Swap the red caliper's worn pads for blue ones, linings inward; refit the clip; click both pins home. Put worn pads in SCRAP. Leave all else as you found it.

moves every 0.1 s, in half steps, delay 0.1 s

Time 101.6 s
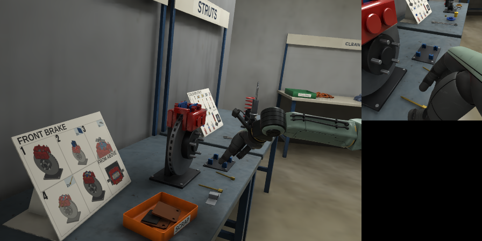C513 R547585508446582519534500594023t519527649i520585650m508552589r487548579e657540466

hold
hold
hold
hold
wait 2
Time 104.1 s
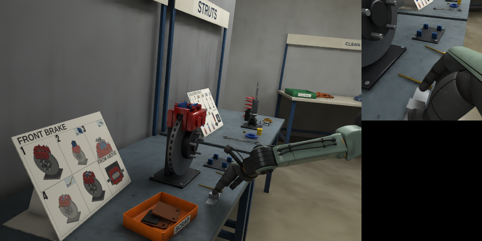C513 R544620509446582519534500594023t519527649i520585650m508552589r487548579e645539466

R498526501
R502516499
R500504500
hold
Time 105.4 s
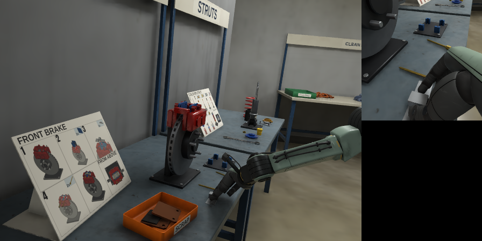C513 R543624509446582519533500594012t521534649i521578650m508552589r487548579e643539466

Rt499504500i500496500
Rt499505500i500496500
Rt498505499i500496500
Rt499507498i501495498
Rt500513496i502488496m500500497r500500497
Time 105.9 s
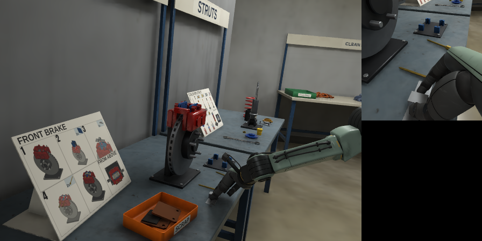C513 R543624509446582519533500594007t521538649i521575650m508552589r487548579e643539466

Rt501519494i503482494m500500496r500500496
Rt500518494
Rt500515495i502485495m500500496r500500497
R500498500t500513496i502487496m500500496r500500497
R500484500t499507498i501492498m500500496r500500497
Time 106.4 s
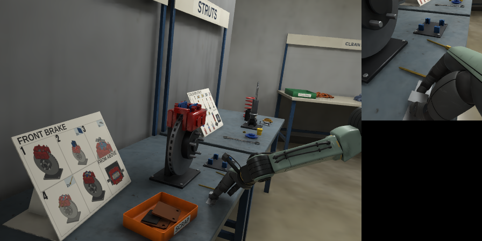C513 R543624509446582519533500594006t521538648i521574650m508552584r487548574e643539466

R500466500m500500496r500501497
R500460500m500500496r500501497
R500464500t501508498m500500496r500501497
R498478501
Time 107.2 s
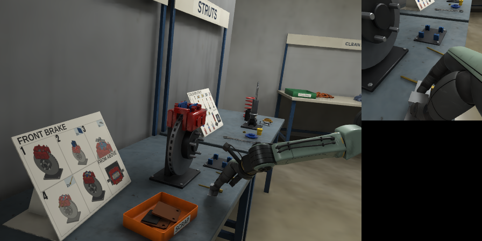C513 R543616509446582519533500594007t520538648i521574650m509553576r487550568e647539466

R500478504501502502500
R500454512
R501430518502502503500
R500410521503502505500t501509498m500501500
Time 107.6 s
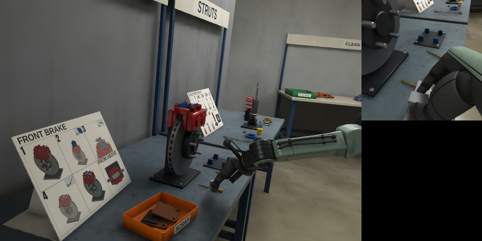C513 R543609511445581520534500594007t520538648i521574650m509554576r487552567e651540466

R500400523503504505500
R500398525502504503500t501511497i501489497
R499396526504504502500t502513496i502487496
R498396524505504504500t502515496i503485495
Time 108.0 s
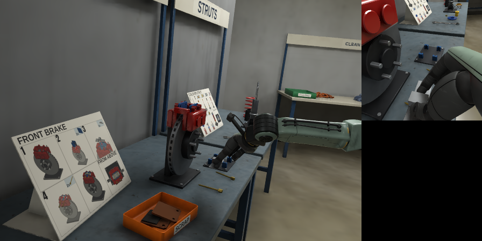C513 R543586516443579522536500593007t520538648i521574650m509554576r487552567e653540466

R498396524505504504500t502516495i503484494
R499396526503504505500t502518495i503482494
R499396526503504505500
R496398525505504504500
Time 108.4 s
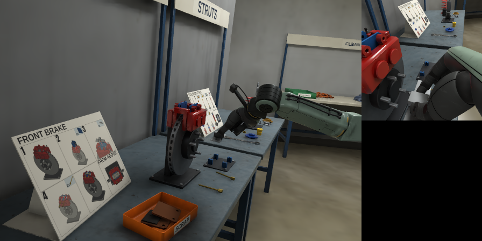C513 R543563522441577526539499592007t521538648i522574650m509554576r487552567e651540467

R490402531505504504500
R478408538503504505500
R461428548503504505500t502515495i502485495
R445450557505504504500t502509497i501490497m500500499
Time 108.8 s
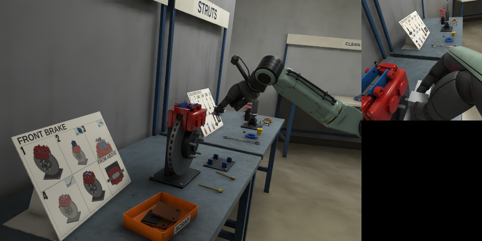C513 R540542530439574529541498591007t521539649i522574650m509554576r487552567e640538470

R434474561505504504500t502508498i501491498
R428492560505504504500t502510497i501489497
R429506557503504505500t501513496i501487496
R432512550502504503500t501515496i502486495
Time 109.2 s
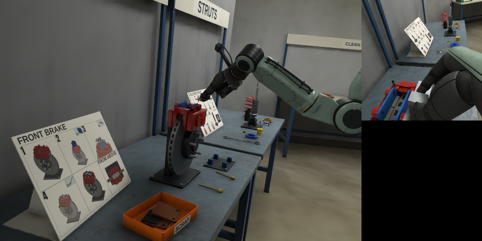C513 R524537543438572533544497590007t521538648i521574650m509554575r487552567e624533476

R446518535t502516495i503484494m500500501
R464520521501500502500t502518495i503482494
R483514510
Rt502518494
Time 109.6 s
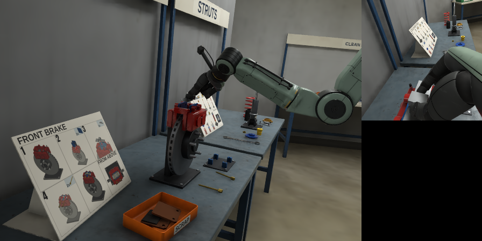C513 R514541550438571534545497589007t521538648i521574650m509554576r487552567e617529479

R502502499t501515495i502485495
Rt501509497i501491497m500500499
Rt501507498i501492498
hold
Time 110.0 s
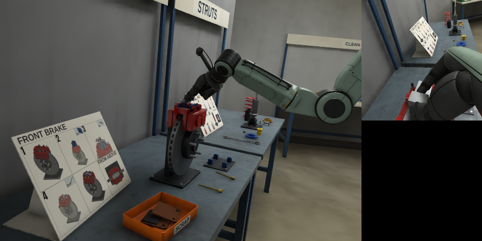C513 R514541550438571534545497589007t521538648i521574650m509554575r487552567e617530478

R500502500502498499500
R500504500i501492498m500500501
R500508500503496498500
R500510500503494498500
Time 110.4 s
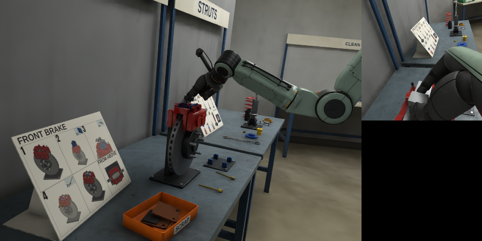C513 R514542550438571534544496590008t521538648i521574650m509554575r487552567e618530478

R500512500
R500514500503500501500
R500516500
R500516500
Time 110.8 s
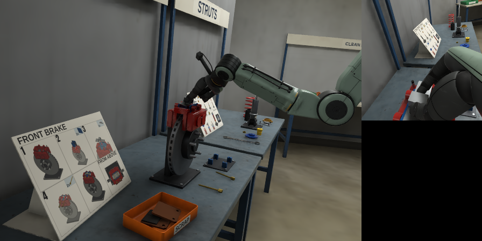C513 R513545550437570534542493591008t521538648i521574650m509554576r487552567e619531478

R499510498
R500506496
R499502494
R499500494498498501500
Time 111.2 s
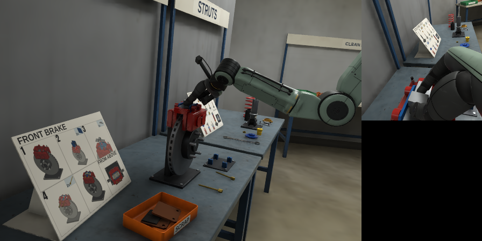C513 R513547550437570534542493590008t521538648i521574650m509554576r487552567e620531477

R498502497494498501500
R500504500490500503500t501508498i502490497
R503502501491500505500t501510498i502488496
R506500499t501512497i502486496
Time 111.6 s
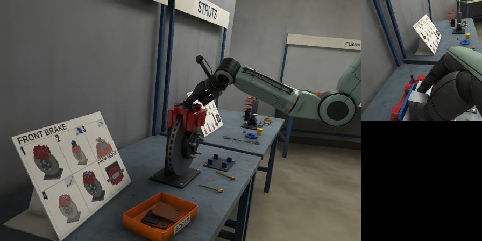C513 R513548549436570531542498591007t521538648i521575650m509554576r487552567e620531478

R505500497497500499500t501507499i501492498
R505500497497500495500t501507498
R503500501495500487500
R495500503491500480500
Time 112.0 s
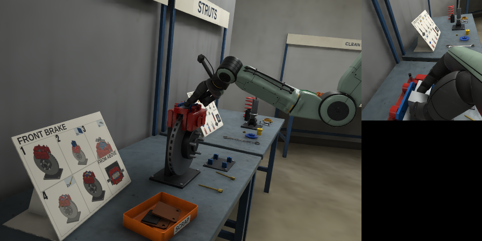C513 R514548549438573529542500591007t521538649i521575650m509554576r487552567e619530479

R493500504491500480500
R493500504494500485500
R497502502495500491500
R498500501
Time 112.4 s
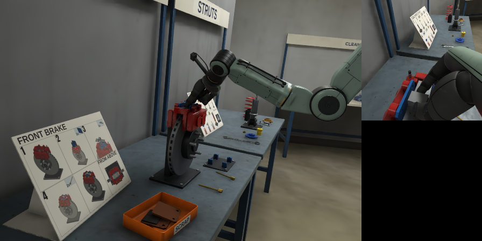C513 R513549550447581525542499591008t521538649i521574650m509554576r487552567e613527481

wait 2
Rt500504499i500496499
Rt500501500i500500501
Rt500499500i500501500
hold
Rt500499500i500501499
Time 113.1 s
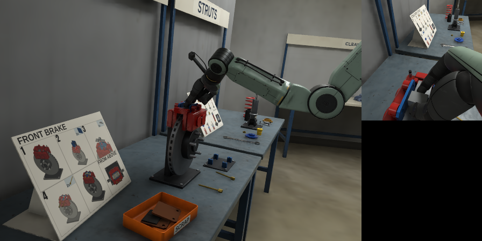C513 R513549550448582524542500591010t521537649i521576651m509554576r487552567e613527481

Rt500499500
Rt500495500i499505500m500500501r500500501
Rt499490500i499508500m500501504r500498505
Rt498489500m499498508r500499506
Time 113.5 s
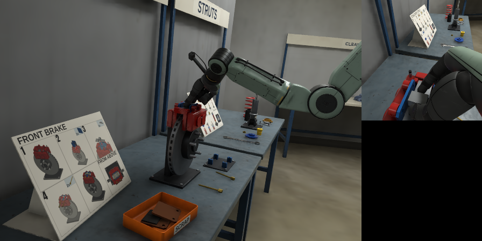C513 R513549550448582524542500591017t521532649i520581650m509554577r487551569e613527481

Rt498491500m499500507r500499506
Rm499500505r500499506
Rm500500503r500498505
R502494499t498498500m500500503r500498504
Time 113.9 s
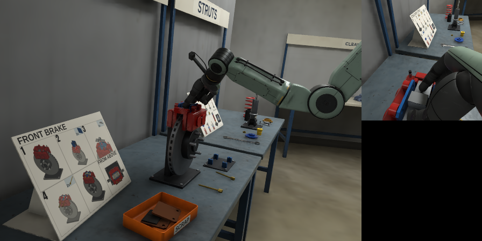C513 R513549550448582524542500591026t520524649i520585650m508554585r487549577e613527481

R503484498t498499500m500500503
R507472496t500503500
R508466498t501504500m500500502r500500501
R508466498
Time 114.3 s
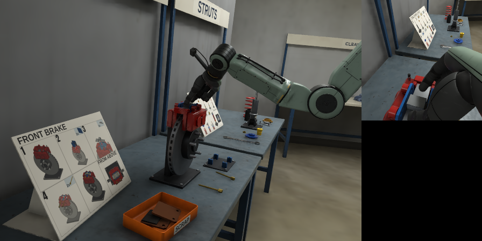C513 R515543549448582524541500591025t519526649i520585650m508553588r487548579e612527481

R508470498m500499502
R503480498t500501500
R502492499
hold
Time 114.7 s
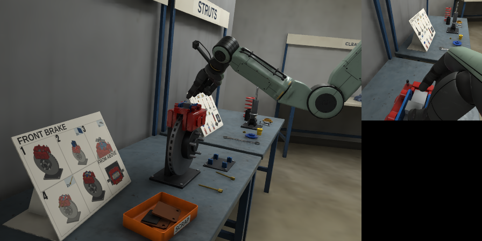C513 R516539549448582524542500591023t519527649i520585650m508552590r487548580e612526481

R500500500
hold
Rt500499500i499502500
Rt500491502i499511502
Rt500476502i499524502
Rt501470500i500533498
Rt501471497i501524497
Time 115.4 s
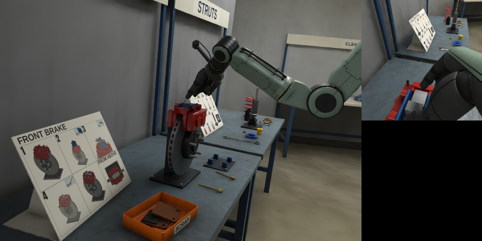C513 R516539549448582524542500591048t519511651i519604652m508552590r487548580e612526481

Rt500481497i501515497
hold
hold
hold
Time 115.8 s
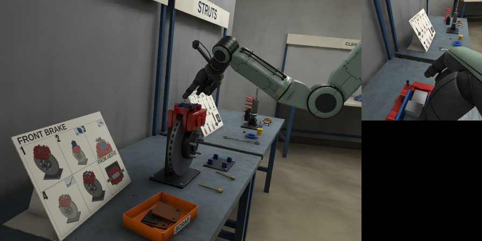C513 R516539549448582524542500591083t519487648i520625648m508552590r487548580e612526481

R520500498500502500500t500503501i500497501
R544502496499504498500t500507501i500494501
R568504494498504497500t500510501i500491501
R587506492497506495500t500510500i500490500
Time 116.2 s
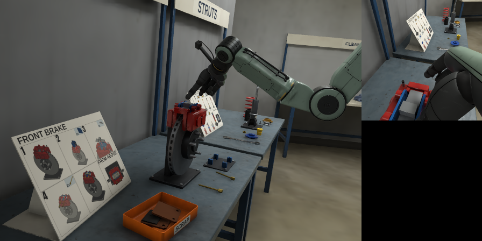C513 R522539548449583525543500590075t519492649i520619650m508552590r487548580e618530480

R597512493496508493500t500510500i500490500
R596522494496508493500t500510500i500490500
R585542500496510493500t500510500i499490500
R574562504495510491500t500510496i499490493
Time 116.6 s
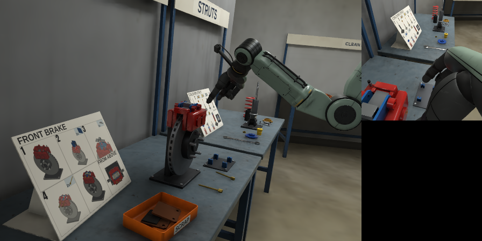C513 R543543547454585525548500588055t520505649i520606650m508552590r487548580e632535477

R555580508495510491500t501511489i501490488
R538592510496508493500t501510484i502491484
R527598515496508493500t501506487i502492487
R521598516496508493500t502506490i502491493
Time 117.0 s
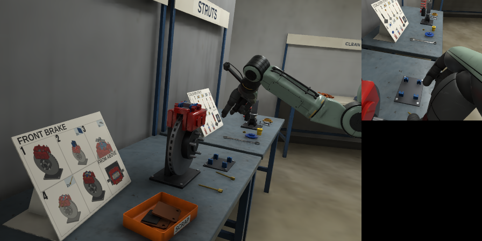C513 R554562549460588525554500584033t521520635i521591635m508552590r487548580e640538475

R520596514497508495500t501507495i501491498
R520598514497508495500t500510498i501490500
R520598514497508495500t500509500i501495500
R520596514497508495500i501495500
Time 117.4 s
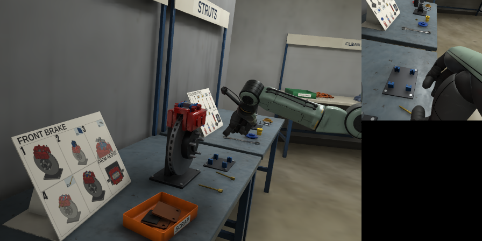C513 R559584552466591525559500581018t522529629i523580631m508552590r487548580e641538475

R520596514494508494500t501505500
R520596514494508494500t500496499i500498499
R518594515497508495500t500500498i500494498m500500498r500500498
R517586513497506495500t500500499i500499500m500501500r499500500
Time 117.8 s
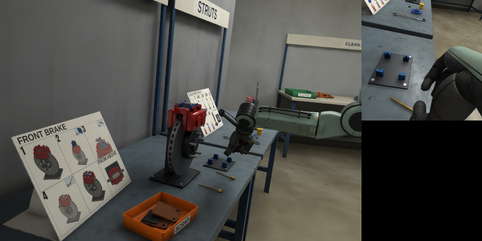C513 R563605556471593524564500577013t522532629i524576630m508552590r487548580e637537478

R515566510498506497500t500503501m500500501r500500501
R510544506499504498500t500504501m500500501r500500501
R505524501t500502499i500498499
Rt501505497i501494497m500500496r500500497
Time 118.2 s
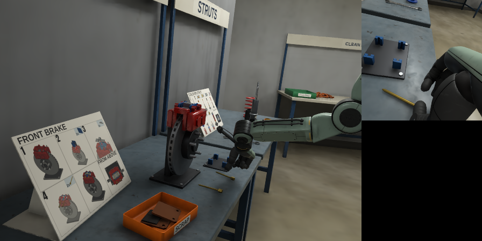C513 R566619558474594523566500575009t522536629i524575630m508552590r487548580e634535480

Rt500499500i500500501m500501500r500501500
Rt500500501m500500501r500500501
R499502503i499504502
R495514507499506498500
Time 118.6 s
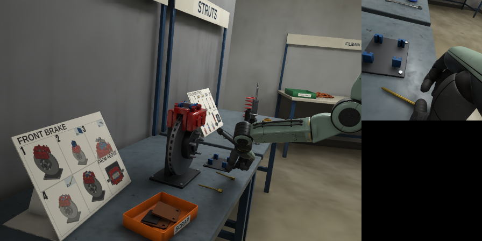C513 R566619558474594523566500575008t522537628i524575631m508553589r487549580e633535480

R492528514499512498500
R490536515498512501500
R493536511498508501500
R497532506499504498500
